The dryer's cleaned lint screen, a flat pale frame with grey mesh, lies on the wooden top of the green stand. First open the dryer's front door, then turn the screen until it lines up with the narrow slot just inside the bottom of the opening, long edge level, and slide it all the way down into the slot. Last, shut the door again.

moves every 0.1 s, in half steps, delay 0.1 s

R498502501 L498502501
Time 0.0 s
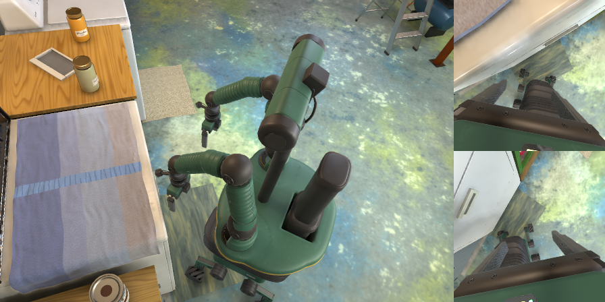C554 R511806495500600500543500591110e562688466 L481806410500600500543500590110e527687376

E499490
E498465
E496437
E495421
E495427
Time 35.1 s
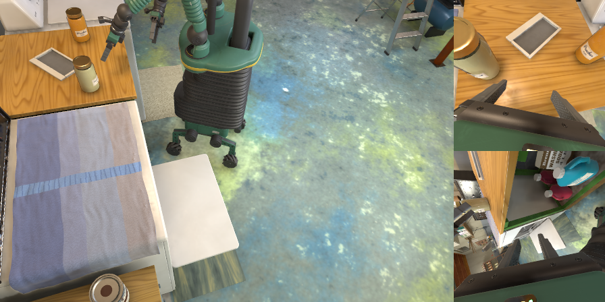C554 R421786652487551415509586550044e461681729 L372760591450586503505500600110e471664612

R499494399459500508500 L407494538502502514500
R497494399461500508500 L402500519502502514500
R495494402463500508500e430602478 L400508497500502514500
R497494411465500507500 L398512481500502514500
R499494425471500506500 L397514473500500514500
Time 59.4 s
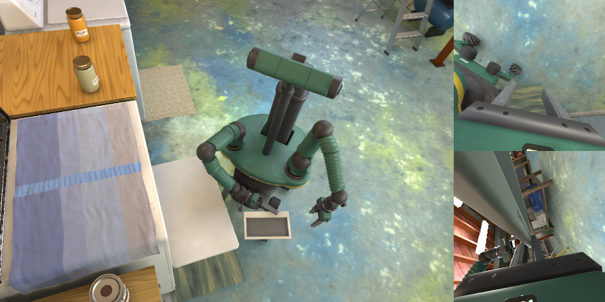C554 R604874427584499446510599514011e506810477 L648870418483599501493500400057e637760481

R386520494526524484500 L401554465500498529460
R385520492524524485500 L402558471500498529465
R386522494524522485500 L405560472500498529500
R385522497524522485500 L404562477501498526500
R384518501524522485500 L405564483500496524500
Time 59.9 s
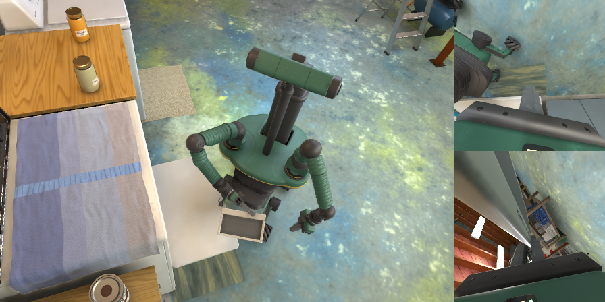C554 R574880426571503430528590532011e493810490 L623886409460591502494500400000e622768459

R384514505522522486500 L406566491500496524500
R384514510522524486500 L409566497500498524500
R386512514524524485500 L409566501500498524500
R388508519525524482500 L409566508499498522500e477556444
R391504525524524485500 L409564516499498522500e475558450
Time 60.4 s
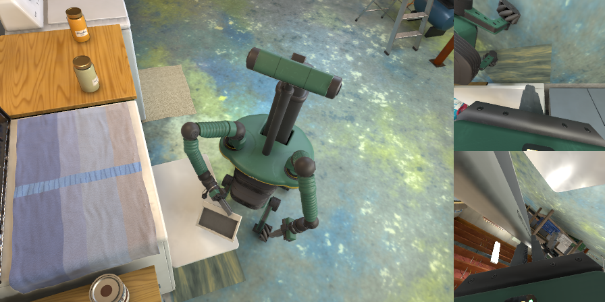C554 R546884428557510419546578542011e486805504 L601902408443582502496500400000e617780443

R391502526524524485500 L408562525499498522500e479560452
R397500528526524484500 L412556535499496522500e481558458
R400500531526524484500 L416546546501496522500e483556466
R405500531526524484500 L423532563501498522500e482548475
R406500531524524485500 L431516572501498522500e484538483
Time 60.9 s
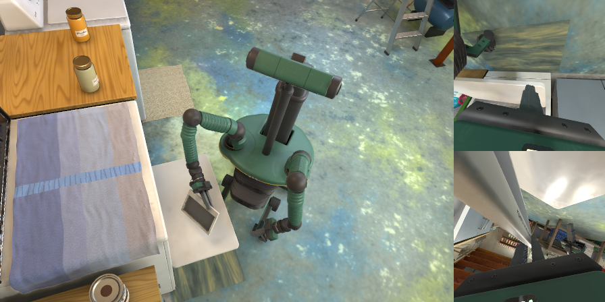C554 R518884435541523412566559546011e487794517 L578918415429570501498500400000e610795431

R404502530524524485500 L445504577500498520500e484530488
R403506528526524484500 L457496571500500515500
R401508524526524484500 L472494554500500511500
R398510521526524484500 L482494534501500506500
R405510518522522486500 L491496519
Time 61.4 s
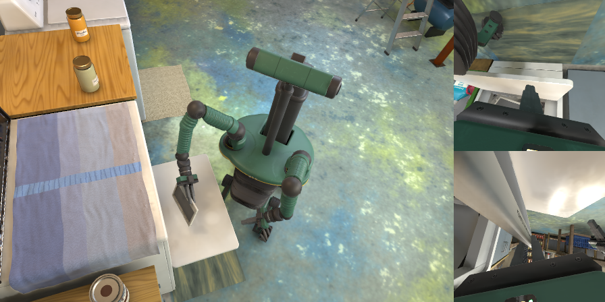C554 R490886444525541412584535540011e492785523 L565919433419558500499500400000e606802429

R420508516519520489500 L496498506501500502500
R441506511515514494500
R461504506509510496500
R480502504
R495500502502502499500
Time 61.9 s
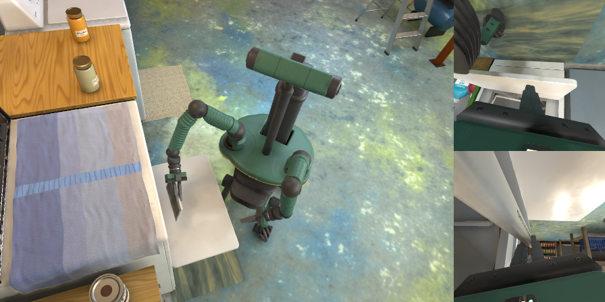C554 R474887447517551416592523532011e493784523 L564919435418557501499500400000e606803429

R500500500
hold
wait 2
R499502498 L498500501
R499504498 L497502499
R499502498
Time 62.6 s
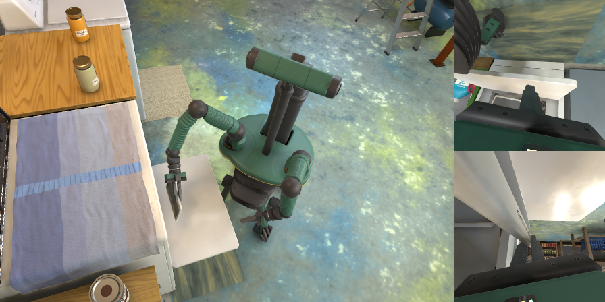C554 R474888447517551416592523532011e493784523 L564919435418557501499500400000e606803429

hold
hold
R500500500
R497500499
R489502494
R475504489499500503500
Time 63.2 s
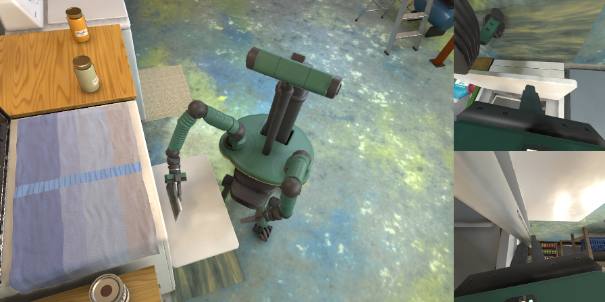C554 R473888446517551416592523532011e493784523 L564919434418557501499500400000e606804428

R458508479499502507500
R447510473498502510500
R441512470498502510500
R439512470498504510500
R444510477499504507500 L500500500
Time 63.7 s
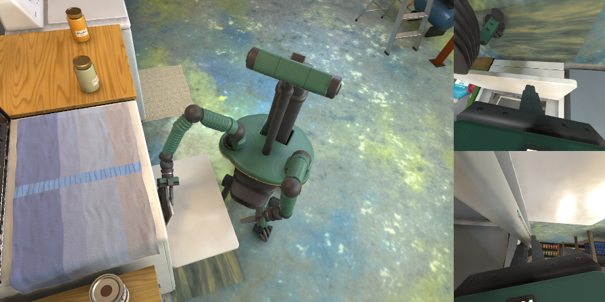C554 R461891440513551415590529531011e489790520 L564919434418557501499500400000e606803428

R452506482
R461506487
R469506490
R473506492
R478508495501500497500
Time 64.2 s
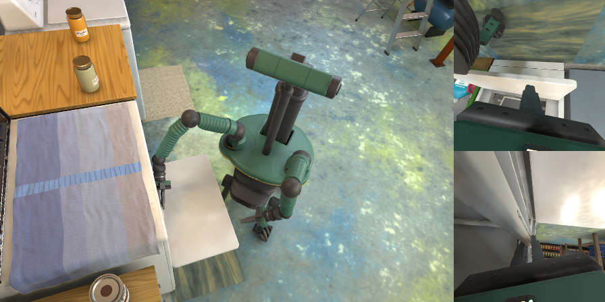C554 R451893436511551415590531530011e485796518 L564919434418557501499500400000e606804428

R485512496
R490514498501500497500
R493514499500502496500
R496514500
R497510499501500497500
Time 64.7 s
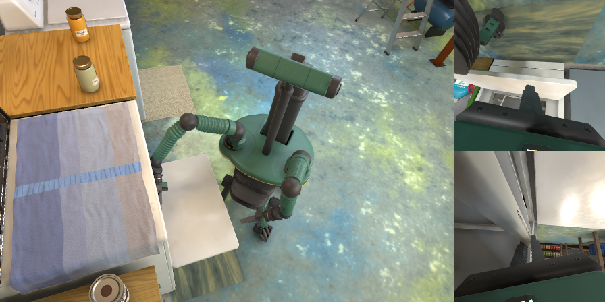C554 R448896435513551415591528530011e483801516 L564919434418557501499500400000e606804428

R497506499
hold
R498500501
hold
hold
R498504501
